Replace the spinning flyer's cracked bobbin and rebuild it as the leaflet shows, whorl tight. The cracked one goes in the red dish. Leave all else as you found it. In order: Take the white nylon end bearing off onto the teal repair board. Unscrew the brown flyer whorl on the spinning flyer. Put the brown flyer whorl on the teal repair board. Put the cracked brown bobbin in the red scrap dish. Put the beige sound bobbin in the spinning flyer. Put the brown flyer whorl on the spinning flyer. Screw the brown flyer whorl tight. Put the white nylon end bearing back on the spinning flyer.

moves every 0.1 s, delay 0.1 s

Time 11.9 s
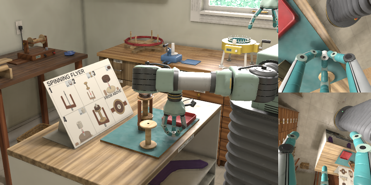C521 R656582685500600500433500426142t500418647i571541647m429541647e718540656 L536674590500600500580500441016t500516645i514492646m487492645e506594530

L501510498t500498499i497502498m503501499
Lt500501500i501500500m499500500
L500502499t500502500i502499500m498499500
L500498499t500503500i503498500m497498500
L499487500t500504500i503498500m497498500
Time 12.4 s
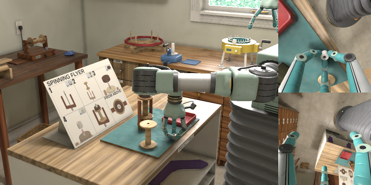C521 R656582685500600500433500426142t500418647i571541647m429541647e718540656 L536677590500600500580500441020t500519646i516491646m485491646e506596530

L498474501t500507500i506496500m493496500
L493458506i506497500
L487446510
L480439516t500502501m497498501
L475437521t500505501i504497501m495497501
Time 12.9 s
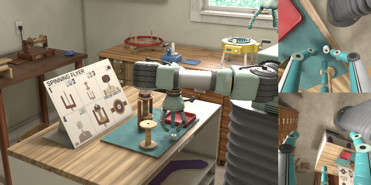C521 R656581684500600500433500426142t500418647i571541647m429541647e718540656 L533662593500600500580500441036t500526646i523487646m478487646e507587530

L471437524t500513501i511493501m488493501
L469438527t500516500i514492500m486492500
L467439528
L466441529
L464444529
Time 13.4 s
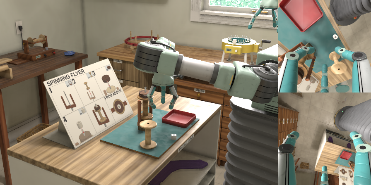C521 R656582685500600500433500426142t500418647i571541647m429541647e718540656 L522641602500600499580500441068t500542647i536480646m464479647e510572534

L464450530
L466467528
L470486524
L479504516
L488514508
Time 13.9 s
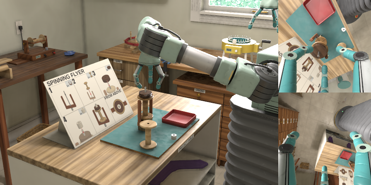C521 R656582685500600500433500426142t500418647i571541647m429541647e718540656 L509627613500600499580499441070t500543647i537479646m463478647e514567544

L495513502
hold
hold
hold
hold
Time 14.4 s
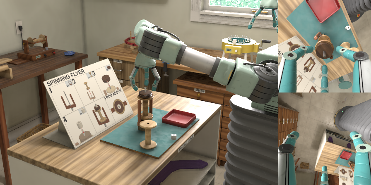C521 R656581684500600500433500426142t500418647i571541647m429541647e718540656 L507631615500600499580500441070t500543647i537479646m463478647e514569545

hold
L500504499t500499500i499500500m501501500
L501510499t500495499i494503499m506503499
L501515499t500499500i499500500m501500500
L501517499
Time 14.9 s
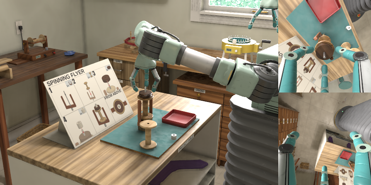C521 R656582685500600500433500426142t500418647i571541647m429541647e718540656 L507634615500600499580500440064t500540646i534480646m466480646e513570545

L500514498
L500510498t500496500i497502500m504502500
Lt500488500i490506500m510506500
L501502498t500488500m510506500
Lt500496499i495503499m505503499
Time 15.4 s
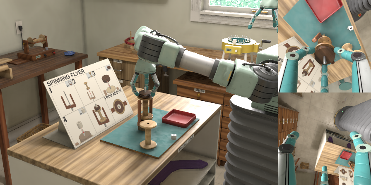C521 R656582685500600500433500426142t500418647i571541647m429541647e718540656 L507638615500600500580500441052t500533647i529483647m471482647e512572545

L501500499500499500500t500486495i482510493m518511492
L500500499500495500500t500473488i468519482m533520481
L500499499500489500500t500466483i461523474m540523473
L500499499501479500500i461522475m539523474
L501499499501468500500
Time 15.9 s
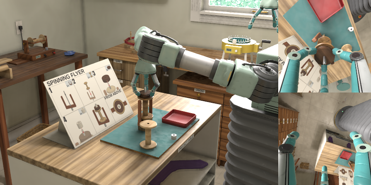C521 R656582685500600500433500426142t500418647i571541647m429541647e718540656 L507638615500600499585500448048t500532646i529485645m474482645e512573545

L501499499500453500500t500468484i460520475m536525475
L501498499500440500500
L500498499500432500500
L500498498500428500500
L500499498500427500500
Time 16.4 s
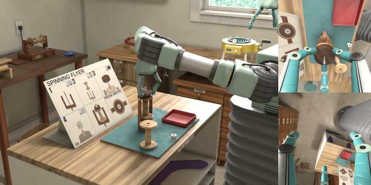C521 R656582685500600500433500426142t500418647i571541647m429541647e718540656 L507638615500600500598500519048t500532646i528484645m473483645e512575545

L500499498500426500500
L501499498500426500500e497513501
L501498498500426500500
L501498499500426500500
L500498499500426500500
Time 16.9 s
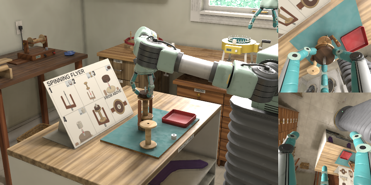C521 R656581685500600500433500426142t500418647i571541647m429541647e718540656 L507638615500600500539500592048t500532646i528484645m473483645e511578545

L500498498500426500500
L501498498500426500500
L501498498500426500500
L501498498500426500500
L501498498500426500500
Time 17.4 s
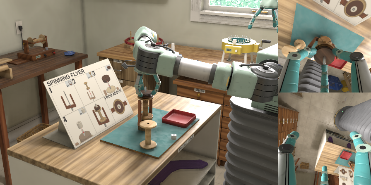C521 R656582685500600500433500426142t500418647i571541647m429541647e718540656 L507638615500600500445500583048t500532646i528484645m473484646e510582544

L500498499500426500500
L500498499500426500500
L500498499500426500500
L501498498500426500500e499516504
L501498498500426500500
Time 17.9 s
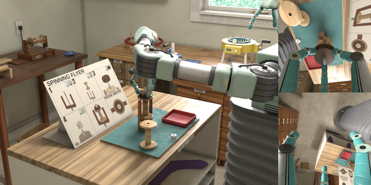C521 R656582685500600500433500426142t500418647i571541647m429541647e718540656 L507638615500600500400500501048t500532646i528484645m473484645e510586545

L501498498500426500500
L500499499500426500500
L500499499500426500500
L500499499500426500500t500475489i469516483m530520483
L501498498500426500500t500491497i488506496m511507496
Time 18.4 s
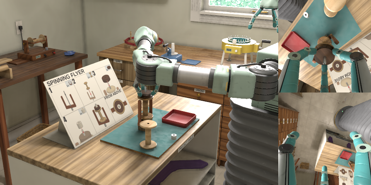C521 R656582685500600500433500426142t500418647i571541647m429541647e718540656 L507638615500600500444500417048t500532646i528484645m473484646e509592546

L501498498500430500500t500501500i501500500m499500500
L501499498500449500500t500502500i502499500m499499500
L501499499500474500500t500503500i503499500m498499500
L500499499500510500500t500503500i503498500m498499500
L500499499500541500500t500505500i504497500m495498500
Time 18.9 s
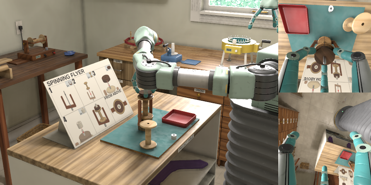C521 R656582685500600500433500426142t500418647i571541647m429541647e718540656 L507638615500600500499500400056t500536646i531482646m469482646e510595547

L500499498500562500500
L500499498500572500500t500503501i502498501
L500499498500576499500i501499501e501488500
L500498498501578499500
L500499498500578499500
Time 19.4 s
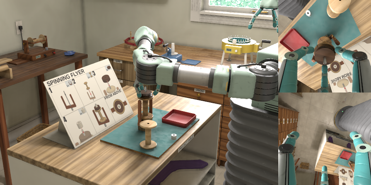C521 R656582685500600500433500426142t500418647i571541647m429541647e718540656 L507638615500600499421500439065t500540647i535480647m465480646e510590546

L500498498501578500500
L501498498501578500500
L501499498501578500500
L501498498500578500500
L500499498500578500500
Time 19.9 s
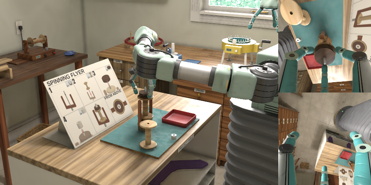C521 R656581685500600500433500426142t500418647i571541647m429541647e718540655 L507638615500600500407500537065t500540647i535480647m465480646e510584545

L500499499500578500500
L500499499500578500500
L500499499500578500500
L500499498501578500500
L500498498501578500500
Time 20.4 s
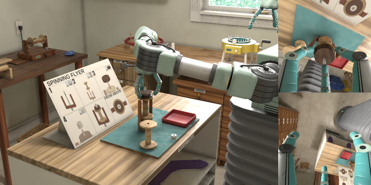C521 R656582685500600500433500426142t500418647i571541647m429541647e718540655 L507638615500600500484500599065t500540647i535480647m465480646e511579545

L501498498500578500500
L501499498500579500500
L500499499500579500500
L500499498500578499500
L500499499500578499500
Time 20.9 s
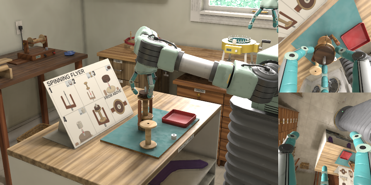C521 R656582685500600500433500426142t500418647i571541647m429541647e718540655 L507638615500600500577500563065t500540647i535480647m465480646e512575545

L500498498500578500500
L500499498501575500500t500495500i496503500m503502501
L500498498501555500500t500489500i490506500m510506501
Lt500491498i489507497m511506498
Lt500497500i498501500m502501500
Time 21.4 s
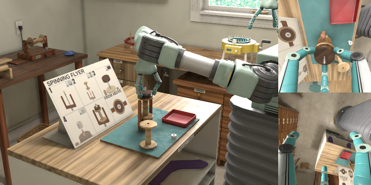C521 R656582685500600500433500426142t500418647i571541647m429541647e718540655 L507638615500600500599500483051t500533647i529483647m471483647e512573545

Lt500491497i490506496m511506496
Lt500477491i474515487m527515487
Lt500466483i461523474m540523474
Lt500465482i459524472m541523472
Li460524473
L501498498500500500500
hold
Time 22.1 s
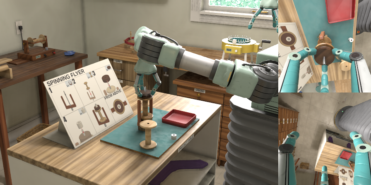C521 R656582685500600500433500426142t500418647i571541647m429541647e718540655 L507638615500600500598500479047t500531646i527483646m472484646e512573545

hold
L501497498
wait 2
L501498498
L501498498500499500500
L501498498500482500500e498507502
L501498498500459500500
L501498498500439500500
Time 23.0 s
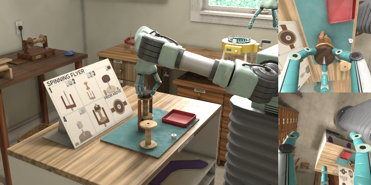C521 R656581685500600500433500426142t500418647i571541647m429541647e718540656 L507638615500600500600500494047t500531646i527484646m472484646e512574544

L500498498500428500500
L500498498500424500500
L500498498500422500500
L501498498500422500500
L501498498500422500500
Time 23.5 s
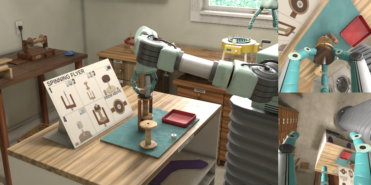C521 R656582685500600500433500426142t500418647i571541647m429541647e718540656 L507638615500600500552500585047t500531646i527484646m472484646e511577544

L501498498500422500500
L501498498500422500500
L501498499500421500500
L500498499500421500500
L500498498500421500500
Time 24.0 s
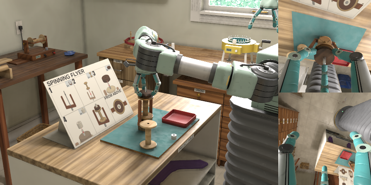C521 R656582685500600500433500426142t500418647i571541647m429541647e718540656 L507638615500600500462500593047t500531646i527484646m472484646e510580544

L500498498500422500500
L501498498500422500500
L501498498500422500500e499515505
L501498499500422500500
L501498498500422500500
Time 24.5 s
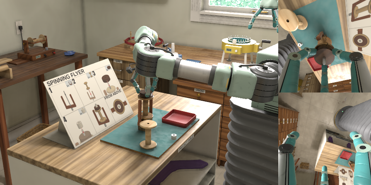C521 R656582685500600500433500426142t500418647i571541647m429541647e718540656 L507638615500600500401500515047t500531645i527484646m472484646e510585545

L501498498500422500500
L501498498500421500500
L500498499500421500500
L500498499500421500500t500471487i465522479m536521478
L500498499500422500500t500487496i484510494m517510494
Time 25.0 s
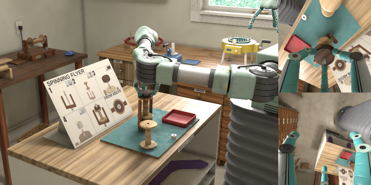C521 R656582685500600500433500426142t500418647i571541647m429541647e718540656 L507637615500600500438500422047t500531646i527484646m472484646e509590546

L501498498500423500500t500501500i500500501m500500501
L501499498500441500500t500502500i501499500m499499500e501516506
L501499498500465500500t500503500i502499500m498499500
L500499498500502500500t500503499i502498499m497499499
L500499498500535500500t500506500i505497500m495498500
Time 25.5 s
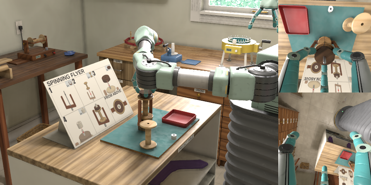C521 R656582685500600500433500426142t500418647i571541647m429541647e718540655 L507637615500600500496500400056t500536646i531482646m469482646e510595547

L500498499500559500500t500506500
L500499498500571500500t500504501
L500499499500576500500
L500499498500577499500
L500499498500578499500i501500500
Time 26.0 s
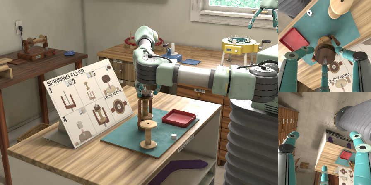C521 R656582685500600500433500426142t500418647i571541647m429541647e718540655 L507637615500600499424499435064t500541647i534480646m465480647e510589546

L500499498500578499500
L500498498501578500500
L501498498501578500500
L501498498501578500500
L501499498500578500500
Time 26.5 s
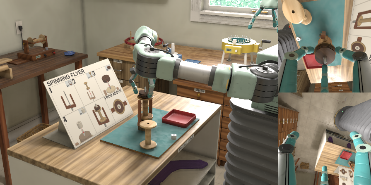C521 R656582685500600500433500426142t500418647i571541647m429541647e718540655 L507637615500600500406500533065t500541647i535480646m465480647e510584545

L500499498500578500500
L500499499500578500500
L500499499500578500500
L500499499500578500500
L500499498501578500500e501494502
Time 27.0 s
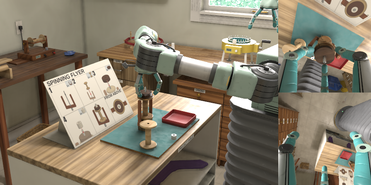C521 R656582685500600500433500426142t500418647i571541647m429541647e718540655 L507637615500600499480500598065t500541647i535480646m465480647e511579545

L500499498501578499500
L500498498500578499500
L500498498500578500500
L501499499500579500500
L501499499500577500500t500498500i498501500m502501500
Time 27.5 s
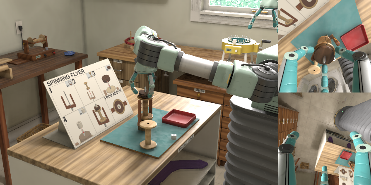C521 R656582685500600500433500426142t500418647i571541647m429541647e718540656 L507637615500600500581500559065t500541647i535480646m465480647e511576545

L501499499500560500500t500489500i491505500m509505500
L500499498500535500500t500493499i492505498m509505498
L500499498501498500500t500499500i499501500m501501500
L500498498501465500500t500496499i495503499m505503499
L500498498500441500500t500481494i478512492m523513491
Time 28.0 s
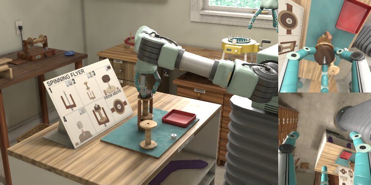C521 R656582685500600500433500426142t500418647i571541647m429541647e718540656 L507637615500600500591500542051t500533646i529484646m471483646e512574544

L500499498500429500500t500469487i464520480m537521479
L500499498500424500500t500466483i459523473m541524472
L501499498500422500500m540524472
L501498498500422500500e498512503
L500498498500422500500
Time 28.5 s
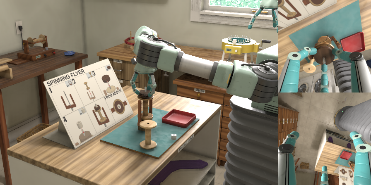C521 R656582685500600500433500426142t500418647i571541647m429541647e718540656 L507637615500600500523500597047t500531646i528484646m473484646e511577544

L500498498500422500500
L500498498500421500500
L501498498500421500500
L501498498500421500500
L501498498500422500500
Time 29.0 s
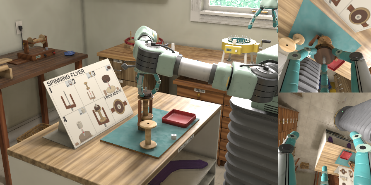C521 R656582685500600500433500426142t500418647i571541647m429541647e718540656 L507637615500600500428500569047t500531646i528484646m473483646e510582544

L500498498500422500500e499514505
L501498498500422500500
L501498499500422500500
L501498499500422500500
L501498499500422499500
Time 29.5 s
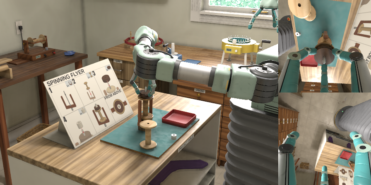C521 R656582685500600500433500426142t500418647i571541647m429541647e718540655 L507637615499600500404500473047t500531646i528484646m473483646e510587545

L501498498500421499500
L501499498500421499500t500472487i464519479m534522478
L500499498500421500500t500488496i483509494m516510494e500518506
L500499498500423500500t500501500i501500500m500500501
L501499499500441499500t500502500i502499500m499499500
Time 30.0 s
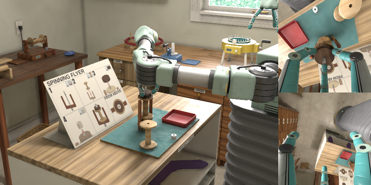C521 R656581685500600500433500426142t500418647i571541647m429541647e718539656 L507637615499600500474500403049t500532646i529484646m472483647e509593546

L501499499500463499500t500502500i502499500m498499500
Lt500503500i502498500m497498500
Lt500506500i504497500m494497500
Lt500507500
L500499498t500504500
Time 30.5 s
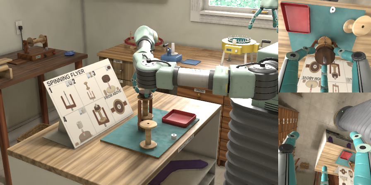C521 R656582685500600500433500426142t500418647i571541647m429541647e719539656 L507637615500600500506500400062t500539646i533481646m466480647e509595546

L500499498500502500500m499500500
L500499498500519500500
L500499498500541500500t500500501
L500499498500561500500
L500498498500571500500
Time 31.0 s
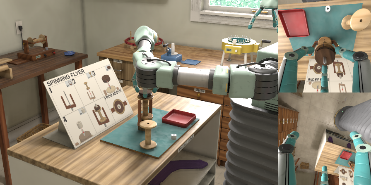C521 R656582685500600500433500426142t500418647i571541647m429541647e719539656 L507637615500600500474500403065t500541647i535480646m465480647e509592546

L500498498500575500500
L500498498501577500500
L500499498501578500500
L500499499501578500500
L500499499500578500500
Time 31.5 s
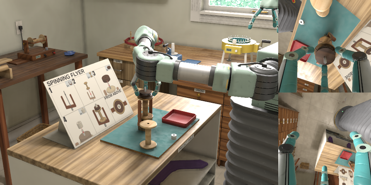C521 R656582685500600500433500426142t500418647i571541647m429541647e719539656 L507637615500600500404500471065t500541647i535480646m465480647e509586545

L500499499500578500500
L500499498500578500500
L500499498500578500500
L500498498500578500500
L501498498500578500500e502491501
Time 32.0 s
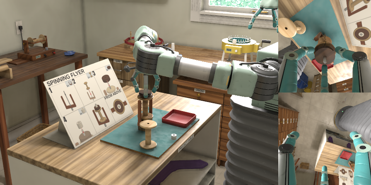C521 R656582685500600500433500426142t500418647i571541647m429541647e719539656 L507637615500600499426500567065t500541647i535480646m465480647e510581545

L501498498501577500500
L501499498501577499500
L500499498500578499500
L500499498500578500500
L500499499500578500500
